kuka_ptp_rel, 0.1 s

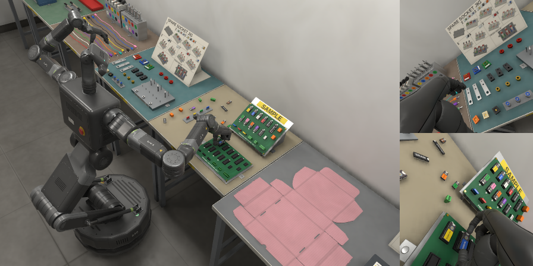R joints 35 88 -28 110 61 -64 29, 460 -498 33, -2 -21 -98, 99 -10 0, 19, tips 17 22 107, 18 69 108, 6 45 63, -10 43 56, -22 42 51. L joints 116 92 -66 116 93 -95 24, 359 431 237, 0 0 -100, -100 0 0, 96, tips 15 12 123, 21 -106 124, 4 -106 125, -13 -107 122, -28 -104 102. Torso joints 215. Base. Camera -560 -1250 1346, 53 47 -70, 70 -71 5

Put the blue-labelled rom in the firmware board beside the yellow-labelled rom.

R: PTP_REL {A1 0.01, A2 0.02, A3 -0.04, A4 -0.08, A5 0.04, A6 0.06, A7 -0.07}
R: GRIP(4.5)
